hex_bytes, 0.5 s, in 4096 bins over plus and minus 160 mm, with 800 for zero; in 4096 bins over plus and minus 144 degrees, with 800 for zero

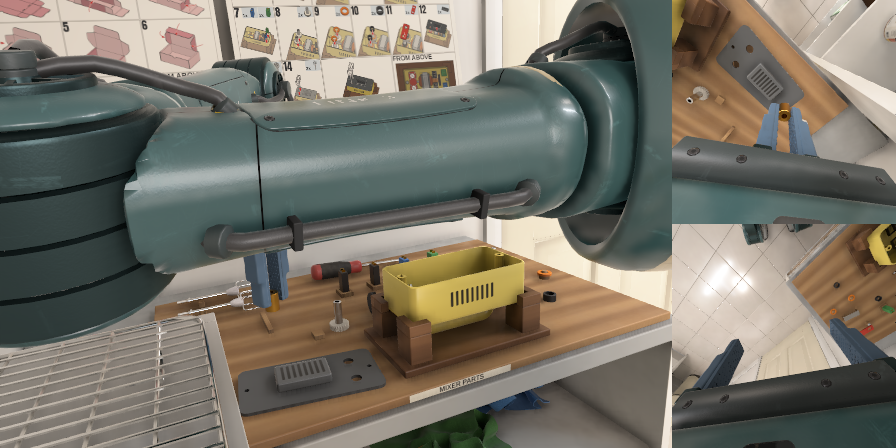R 485 -23 614, 0 100 0, -99 0 16, 110. L -88 187 463, -1 100 0, -66 -1 -75, 14. Base. Camera 1213, -2 25 97, 100 9 0

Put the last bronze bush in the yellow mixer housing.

80080080080080080000097919C7337FD8068F5FED800800800
